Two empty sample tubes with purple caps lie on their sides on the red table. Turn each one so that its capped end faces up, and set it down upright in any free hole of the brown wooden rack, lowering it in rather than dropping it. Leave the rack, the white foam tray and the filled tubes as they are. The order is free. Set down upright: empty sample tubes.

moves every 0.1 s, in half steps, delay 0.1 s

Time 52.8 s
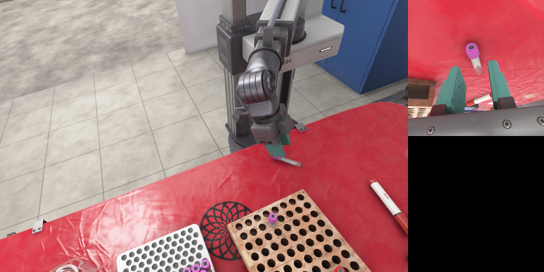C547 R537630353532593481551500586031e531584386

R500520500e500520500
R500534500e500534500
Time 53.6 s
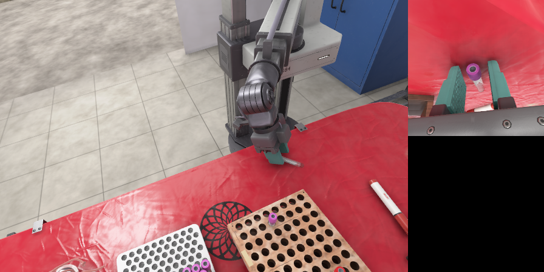C547 R537637353532593481551500586031e531592386

hold
R500500500500500500468
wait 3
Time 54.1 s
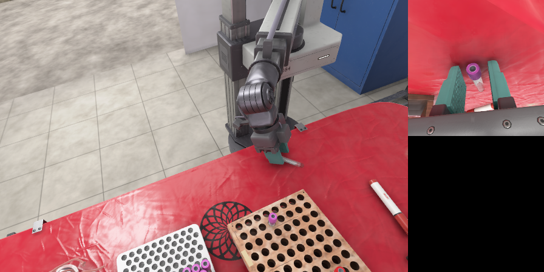C547 R537637353532593481551500586031e531592386

hold
hold
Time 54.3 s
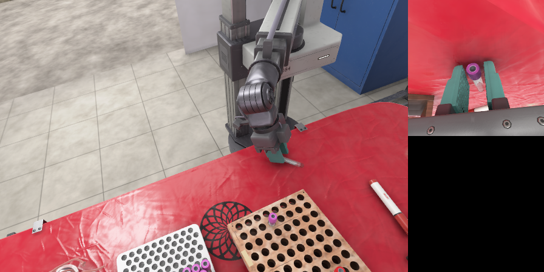C547 R537637353532593481551500586015e531592386

hold
hold
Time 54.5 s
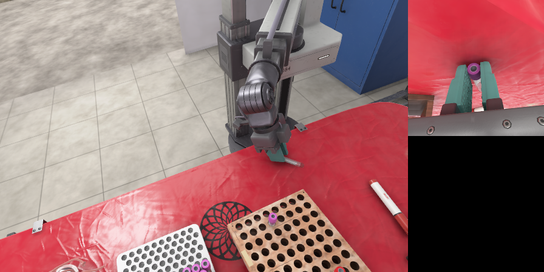C547 R537637353532593481551500586014e531592386

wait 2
R500498500
R500484500e500484500
R500466500e500466500
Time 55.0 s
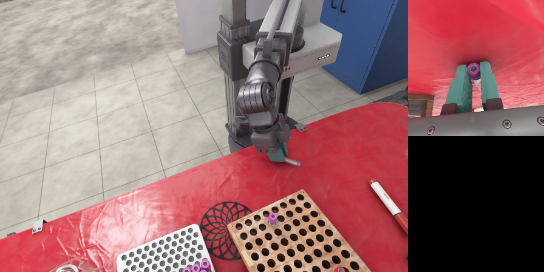C547 R537637353532593481551500586014e531592386

R500450500e500454500
R500444500e500450500
